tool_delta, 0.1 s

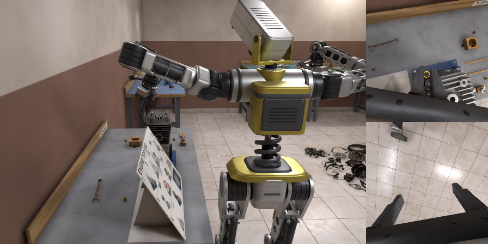R 653 290 1390, 0 100 1, -52 -1 86, 100. L -201 357 1254, -38 91 16, 38 0 93, 12. Base. Camera 1431, 0 32 95, 100 0 0

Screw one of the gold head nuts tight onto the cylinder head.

R500500500 L473527484497501507488 B500500500
